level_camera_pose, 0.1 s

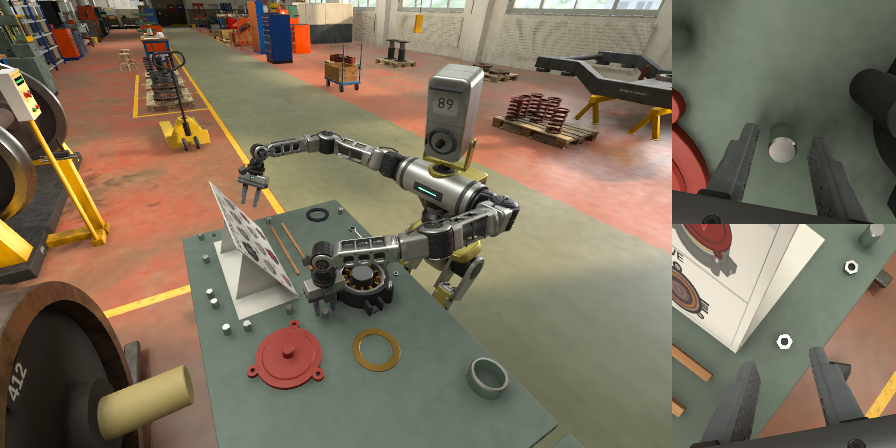R -352 659 1086, -26 90 -35, -96 -19 22, 40. L -30 741 612, 1 100 0, 91 -1 41, 40. Base. Camera 774, 0 58 82, 100 0 0
R412665522474590465404481522040 L493685403501600500591499541040 B500500500

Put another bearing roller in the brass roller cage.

R421671521491598485400491501040 L493685403501600500591499541018
